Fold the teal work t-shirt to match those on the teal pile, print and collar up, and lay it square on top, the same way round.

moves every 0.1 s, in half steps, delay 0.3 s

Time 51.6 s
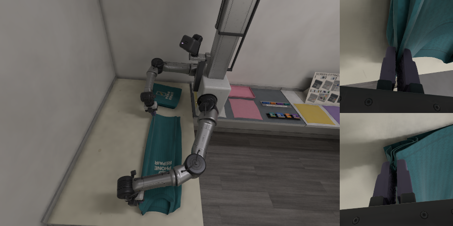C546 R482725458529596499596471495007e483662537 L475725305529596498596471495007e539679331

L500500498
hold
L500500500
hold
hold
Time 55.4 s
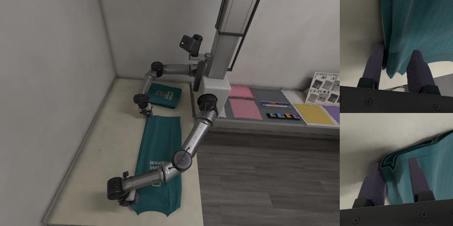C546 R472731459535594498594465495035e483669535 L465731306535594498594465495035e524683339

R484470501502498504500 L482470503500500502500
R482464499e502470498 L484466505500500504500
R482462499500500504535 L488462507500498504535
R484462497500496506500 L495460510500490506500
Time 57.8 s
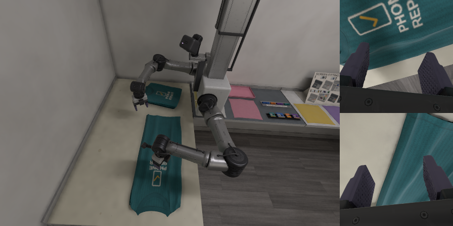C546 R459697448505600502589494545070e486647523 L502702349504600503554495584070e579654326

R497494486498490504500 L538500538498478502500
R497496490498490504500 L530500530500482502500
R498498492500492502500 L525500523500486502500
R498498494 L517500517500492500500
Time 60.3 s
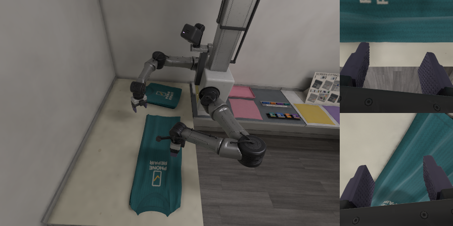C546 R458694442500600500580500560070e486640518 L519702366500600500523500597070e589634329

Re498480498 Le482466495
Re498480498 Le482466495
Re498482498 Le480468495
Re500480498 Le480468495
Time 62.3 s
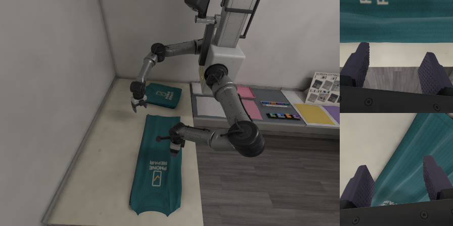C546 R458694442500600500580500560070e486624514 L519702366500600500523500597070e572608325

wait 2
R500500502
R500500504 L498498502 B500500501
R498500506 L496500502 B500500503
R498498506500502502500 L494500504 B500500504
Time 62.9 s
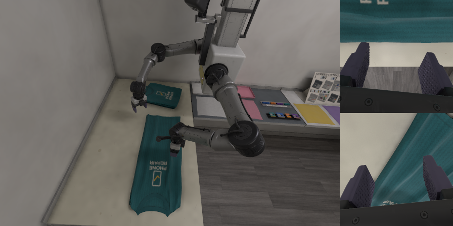C546 R458694442500600500580500560070e486623514 L519702366500600500523500597070e572608325

R498498506 L492500504500502500500 B500500504
R497500510500502500500 L492500506500504500500 B500500505
R497500512 L490500505 B500500507
R497500512500502500500 L488500507500502500500 B500500508
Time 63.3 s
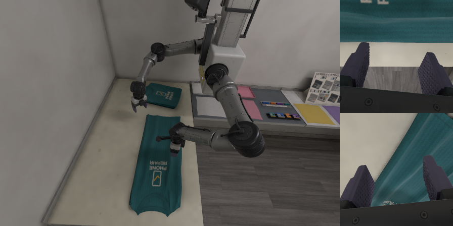C546 R458694442499600500580500560070e486623515 L519702366500600500522500598070e572609325

R495500514500504500500 L488500507500504500500 B500500508
R495500518500504500500 L485498509500504500500 B500500509
R495500520500504500500 L483498511500504500500 B500500510
R495500520500504500500 L483500511500504500500 B500500511
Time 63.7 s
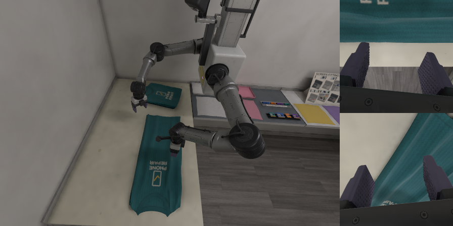C546 R458694441499600500579500561070e484623515 L519702366500600500522500597070e573610325

R495500520500506500500 L481500509500504500500 B500500512
R495500522500506500500 L479500511500506500500 B500500513
R493500524500506500500 L479500513500506500500 B500500513
R492498528500506500500 L477500515500506500500 B500500514
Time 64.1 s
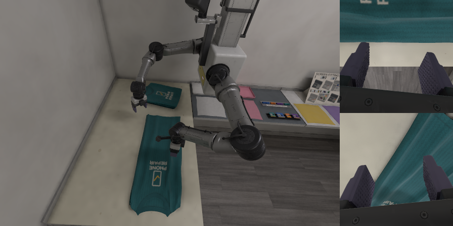C546 R458694442499600500580500561070e482622516 L519702366500600500522500597070e575613324

R492498528500506500500 L475500515500506500500 B500500515
R492500528500506500500 L475500515500506500500 B500500516
R492500530500506500500 L475500515500506500500 B500500517
R492500532500506500500 L475500517500508500500 B500500518
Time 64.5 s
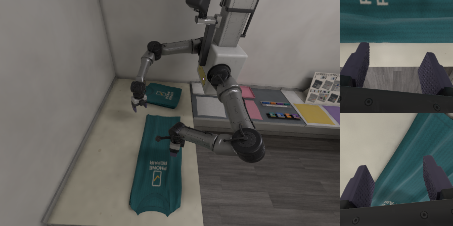C546 R458694442499600500580500560070e480621516 L519702366500600500523500597070e577617324

R490500532500508498500 L473500519500508500500 B500500519
R490500534500508498500 L471500518500508500500 B500500519
R490500536500508500500 L469500516500508500500 B500500519
R490500538500508500500 L467500518500508500500 B500500520
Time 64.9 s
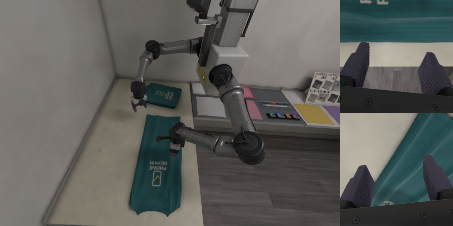C546 R458694442499600500580500561070e476621517 L519702366500600500523500597070e580621324

R492500538500508500500 L467500520500508500500 B500500521
R492500538500508500500 L469500520500508500500 B500500521
R490500538500510500500 L469500520500508500500 B500500522
R490500540500510500500 L465500522500508500500 B500500522
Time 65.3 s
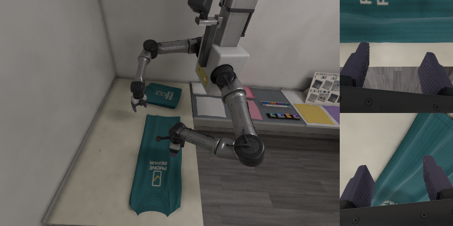C546 R458694442500600500580500560070e472620517 L519702366500600500523500597070e582626324

R490500540500508500500 L465500522500510502500 B500500523
R488500541500508500500 L465500522500510500500 B500500523
R490500542500510500500 L465500522500510500500 B500500523
R490500542500510500500 L463500522500508500500 B500500524
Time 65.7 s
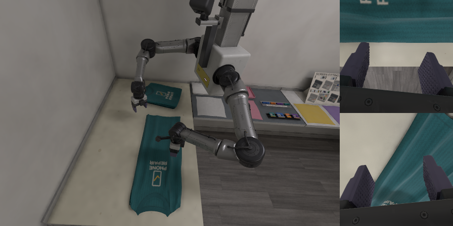C546 R458694442500600500580500560070e468619518 L519702366500600500523500597070e585631325

R490500542500510500500 L463498522500508500500 B500500524
R490500544500510500500 L463500522500510500500 B500500524
R488500543500510500500 L463500524500510500500e454512507 B500500524
R488500543502510500500 L463500526500510500500 B500500525
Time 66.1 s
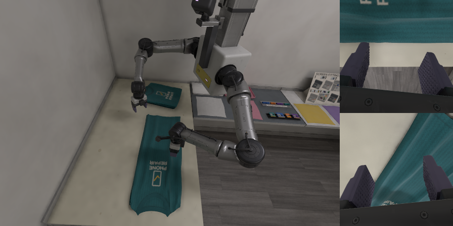C546 R458694442500600500580500560070e464618518 L519702366500600500522500597070e588636327

R488500543502510500500e496486536 L463500522500510500500 B500500525
R490500545500510500500 L463500522500510500500 B500500525
R490498545500510500500 L463500524500510500500 B500500525
R490500544500510498500 L463500524500510500500 B500500525
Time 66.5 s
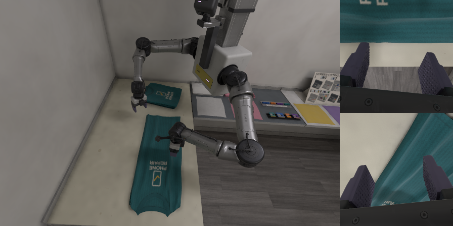C546 R458694442499600500580500560070e460617518 L519702366500600500523500597070e589639328

R490500542500510498500 L463500524500510500500 B500500525
R488500543500510500500 L463500524498510500500 B500500525
R488500545500508500500 L463500524500510500500 B500500524
R490500545500510500500 L461500524500510502500 B500500524
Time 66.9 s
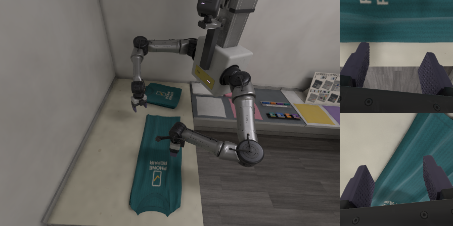C546 R458694442500600500580500560070e456615517 L519702366500600500523500597070e591643330

R490500542500510500500 L463500522500510502500 B500500524
R490500542500510500500 L465500522500510500500 B500500524
R488500541500510500500 L465500522500508500500 B500500524
R488500543500508500500 L463500524500510500500 B500500524
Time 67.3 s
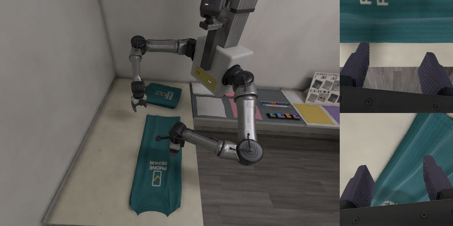C546 R458694442500600500580500560070e452614517 L519702366500600500523500597070e593646333

R490500542500508500500 L463500522500510500500 B500500523
R492500540500510500500 L465498520500508500500 B500500523
R490500540500510500500e500494532 L467500520500508500500 B500500523
R490500538500508500500 L467500520500510500500 B500500522
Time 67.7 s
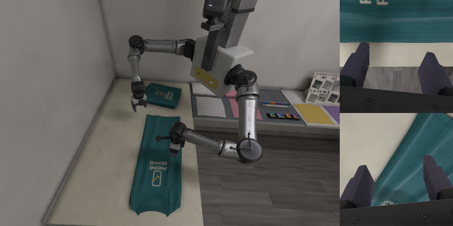C546 R458694442500600500580500561070e449614516 L519702366500600500523500597070e594648336

R490500538500508500500 L467500520500508500500 B500500521
R492502538500508500500 L469500520500508500500 B500500521
R490500536500508500500 L471500518500508500500 B500500520
R490500534500508500500 L469500518500508500500 B500500519
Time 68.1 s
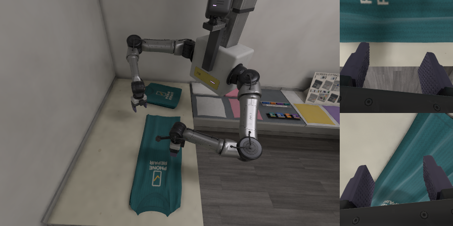C546 R458694442500600500580500560070e446613515 L519702366500600500523500597070e595649339

R490500534502508500500 L469500518500508500500 B500500519
R492500534502508500500 L471500518500508500500 B500500519
R492500532500508500500 L473500517500506500500 B500500518
R492500530500506500500 L475500515500506500500 B500500517
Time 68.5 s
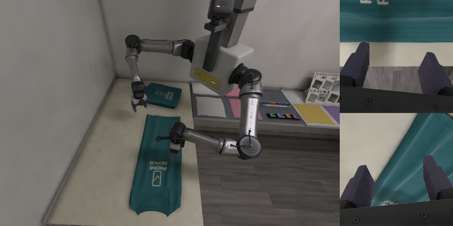C546 R458694442500600500580500560070e444613515 L519702366500600500523500597070e596650342

R492500530500506500500 L475500515500508502500 B500500516
R492500528500506500500 L477500515500506500500e476494505 B500500515
R493500526500506500500 L479500515500506500500 B500500515
R493500524500506500500 L477500513498506500500 B500500514
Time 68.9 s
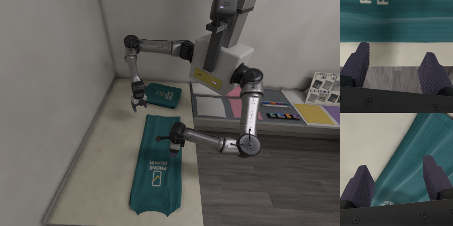C546 R458694442500600500580500560070e442613514 L519702366500600500523500597070e597651344

R495500522500506500500 L479500511500504500500 B500500513
R495500522500504500500 L481498511500504500500 B500500512
R495500520500504500500e501492520 L483498511500506500500 B500500511
R495500518500504500500 L485500509 B500500510
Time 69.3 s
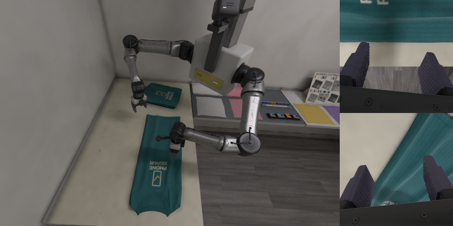C546 R458694442500600500580500560070e440613514 L519702366500600500523500597070e598650346

R495500516500504500500 L486502507500504500500 B500500510
R497502516 L487502509 B500500509
R497500514500502500500 L488498507500502500500 B500500508
R497500512500504500500 L490498505500502500500 B500500506
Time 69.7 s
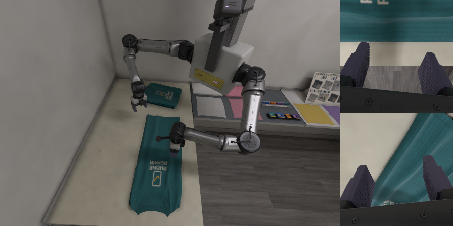C546 R458694442500600500580500560070e439612513 L519702366500600500523500597070e598650348

R497500510 L492500506 B500500505
R498500508 L494502506500502500500 B500500505
R498500506500502500500 L494500504 B500500504
R498500504 L496500502500502500500 B500500503
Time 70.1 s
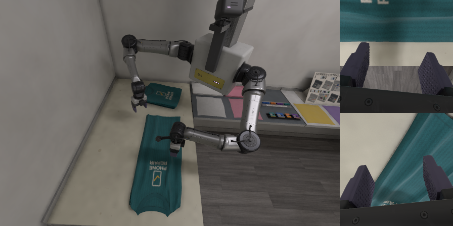C546 R458694442500600500580500560070e438613513 L519701366500600500522500597070e599650349

hold
R500500502
L500500500
hold
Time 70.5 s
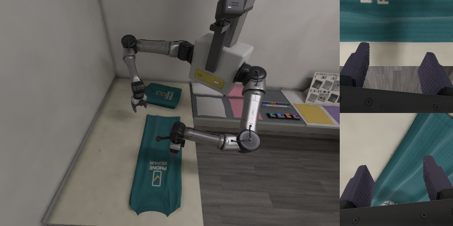C546 R458694442500600500580500560070e438613513 L519702366500600500523500597070e599650350

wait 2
R504500496498500498500
R509502490496500496500
R515504483494500492500
R523504475491498489500
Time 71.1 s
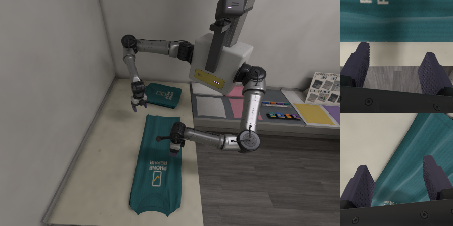C546 R458694442500600500580500560070e438613513 L519702366500600500523500597070e599650350

R530504470487498485500
R536504462485500481500
R543502454483500479500
R551498447479500475500e499512478
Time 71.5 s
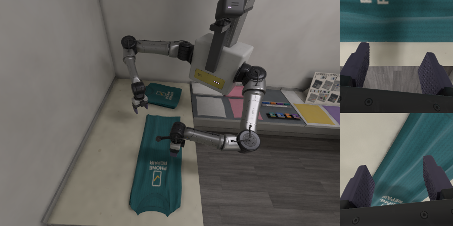C546 R461695438505600495579499561070e438614511 L519702366500600500523500597070e599650350

R555496441475502473500e499512478
R560492435474504471500e501524474
R562488429470506466500e501526476
R564482423468508464500e504530470
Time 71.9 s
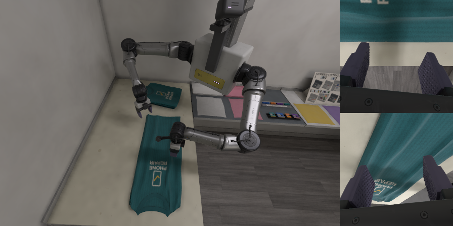C546 R471695428521596483579494561070e438617507 L519702366500600500523500597070e599650350

R562474419466512464500e506536470
R559466415464516462500e506534472
R555460413462520460500e508540470
R547454412460524458500e510544472
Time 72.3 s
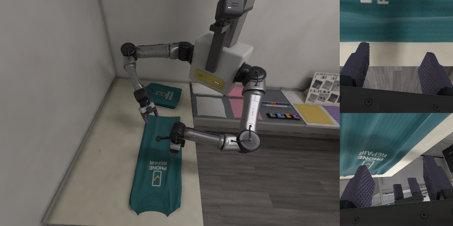C546 R484693413542582462579488560070e438622501 L519702366500600500523500597070e599650350

R535450412462530458500e514550471
R521450413464536458500e516552471
R507452416464540458500e520556471
R490454423468546458500e521556473
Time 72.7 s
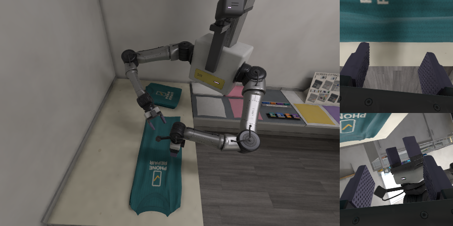C546 R496684394555553436582479553070e440631494 L519702366500600500523500597070e599650350

R476458431472552456500e525560475
R457462438477560451500e529562476
R441460447479564443500e531562478
R426458458482566433500e533562482
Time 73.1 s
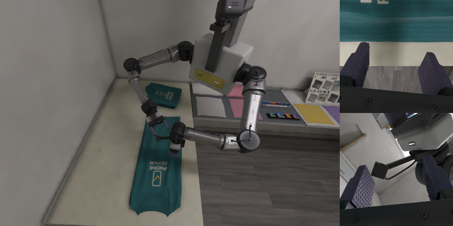C546 R498673376543518411586463535070e444642487 L519702366500600500523500597070e599650350

R411458473480568419500e535560484
R400464491477568409500
R398480504475568401500
R409502513474566390500e545554474
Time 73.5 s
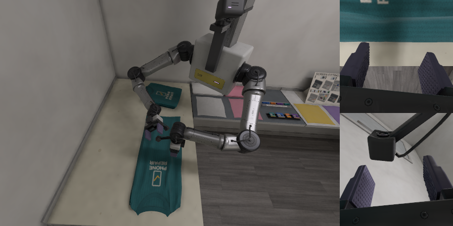C546 R486665364500494400572431504070e451655483 L519702366500600500523500597070e599650350

R431522514470564382500e548546463
R459536512468562380500e553540453
R485544509470560384500e555534449
R508550508474558392500e555528451
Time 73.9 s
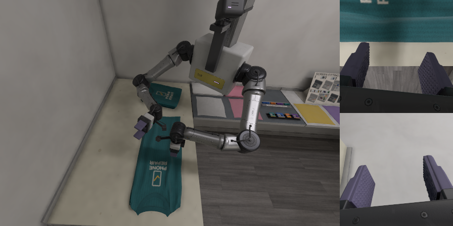C546 R465660364447499415504400499070e459667479 L519702366500600500523500597070e599650350

R519554511477558399500e555526453
R527554515481562405500e554524457
R525554521487564411500e556524461
R515554523492564421500e556522467
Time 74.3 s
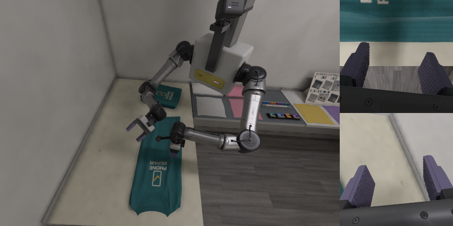C546 R460670366430540441433434534070e471675468 L519702366500600500523500597070e599650350

R501554526497560436500e551520475
R488554527501556448500e547520483
R486556529504550456500e541518488
R490556532506546462500e536516492
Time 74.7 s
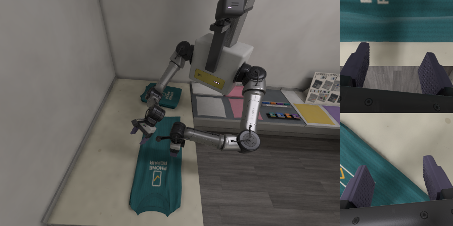C546 R465682370448578465433488573070e483680460 L519702366500600500523500597070e599650350

R496556530506540466500e534514494
R502554528508536468500e532512496
R507550526508532472500e528512496
R511542525507528476500e524510495
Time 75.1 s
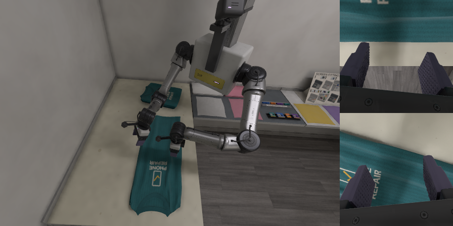C546 R463694377469594483466505594070e492684457 L519702366500600500523500597070e599650350

R511536523507524478500e522508497
R511532519507520482500
R509526513507514486500
R507518510505510488500
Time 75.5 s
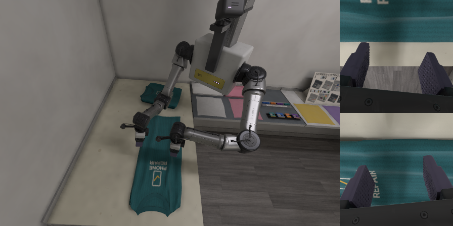C546 R464705382487599494491505599070e499687457 L519702366500600500523500597070e599650350

R504510506502506494500
R502504502502504498500
hold
R500500500
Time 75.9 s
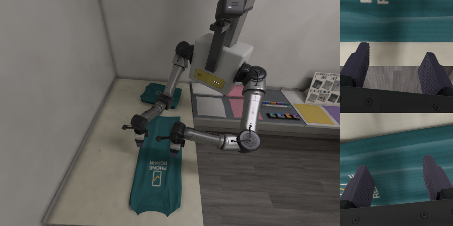C546 R466711386499600499504501600070e502688456 L519702366500600500523500597070e599650350

hold
R500500500500500500510 L500500500500500500510
R500502500 L502502502
R502504498 L504506508500498500500
R504512496 L509514517500496500500
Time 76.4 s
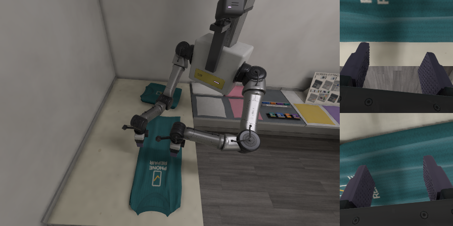C546 R466711386500600500506500600070e502688456 L519702366500600500523500597070e599650350

R504518494 L515522525500494500500
R506524494498498500500 L518530531500492500500
R506528492 L518536535500490500500
R508530492 L518540533500488500500
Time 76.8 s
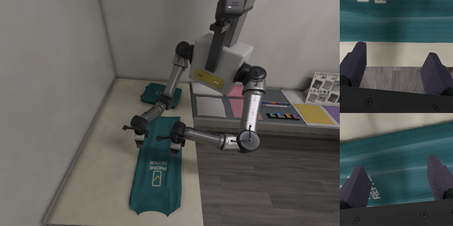C546 R467713386500600500506500600080e502688456 L520703368500600500521500598080e599651350

R506530492 L516544529500488500500
R504530494 L513544521500490500500
R502530496 L511546517500492500500
R502530498 L507548510500492500500
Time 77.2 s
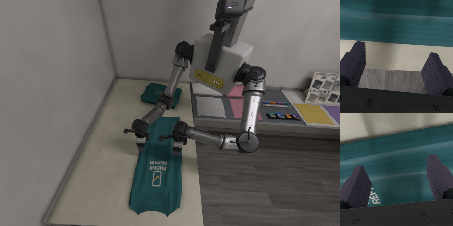C546 R468719384500600500505500600080e504689456 L524711375500600500514500599080e602657352

R504530498 L506550508
R504530498 L506548506
R502526498 L504544502500498500500
R500520500 L502534502
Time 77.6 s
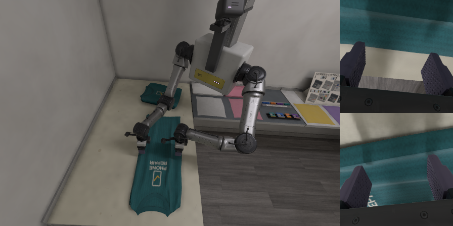C546 R469725383500600500505500600080e505689456 L526721379500600500507500600080e603663355

R500512500 L500522502
R500506500 L500512500
hold
L500500500
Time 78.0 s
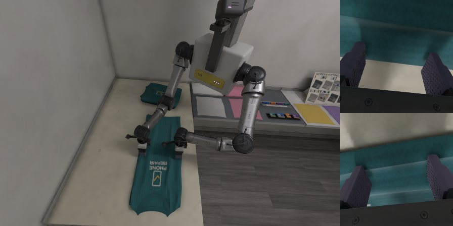C546 R470731383500600500505500600080e505689456 L527730380501600500505500600080e604667358

hold
hold
R500502500 L500502500
R500504500
R500506500 L500504500
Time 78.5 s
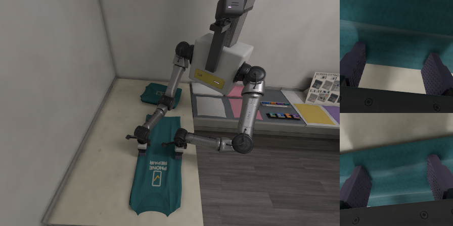C546 R470732383500600499505501600080e505689456 L527732380500600500505500600080e604668359

hold
R500504500 L500502500
L500502500
R500504500 L502504500
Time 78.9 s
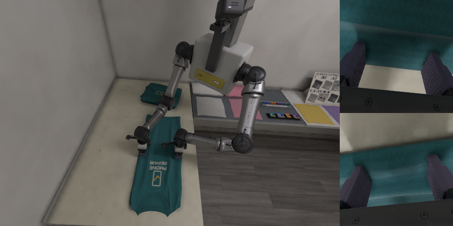C546 R469733383500600499505501600080e505689456 L527733380500600500505500600080e604668359

R500504500
R500504500 L500502500
R500504500 L500502500
R500504502 L500504500
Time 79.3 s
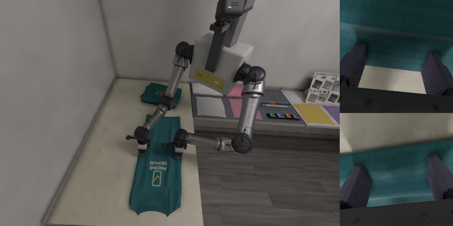C546 R469733383500600499505501600080e505689456 L527733380500600500505500600080e604668359

R502504502
R500504500
R500506500 L500502500
L500504500
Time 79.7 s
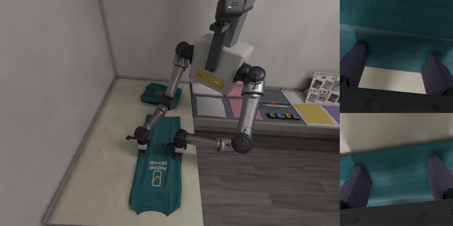C546 R469734383500600499505501600080e505690457 L527734380500600500505500600080e604668359

R500504502500500500491 L500504502500500500490
R500504500
R500506500 L500502500
L500504500
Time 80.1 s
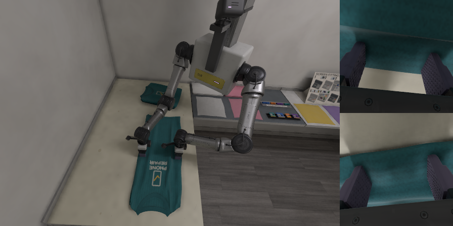C546 R469734383500600499505501600080e505689456 L527734380500600500505500600080e604669359

hold
R502506502 L502504500
R502506502500500500490 L502504500500500500492
hold
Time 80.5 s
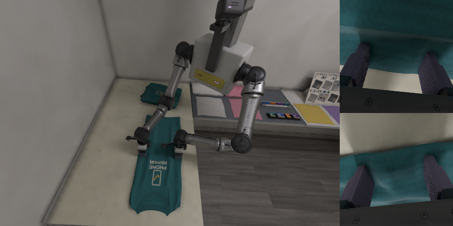C546 R469734383500600500505500600071e505689456 L527735380500600500505500600071e604669360

L502506502500500500497
hold
R502508502500500500491 L502504500500500500493
hold
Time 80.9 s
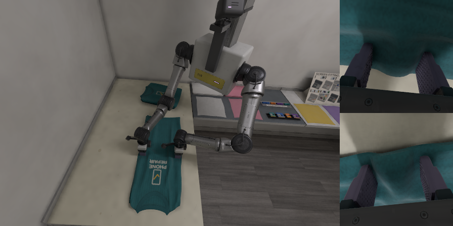C546 R469734383500600500505500600062e505689456 L527735380500600500505500600060e604669360

R502506502 L502506502
hold
R502506502500500500491 L502506502500500500490
hold
L504504500
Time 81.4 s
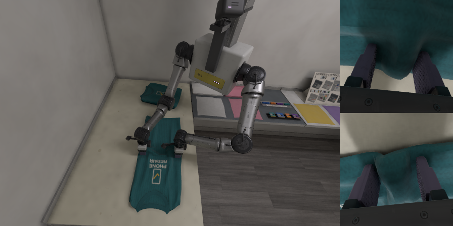C546 R469734383500600500505500600053e505689456 L527735380500600500505500600053e604669360

hold
R502508502500500498490 L502506500500500498491
hold
R502506502
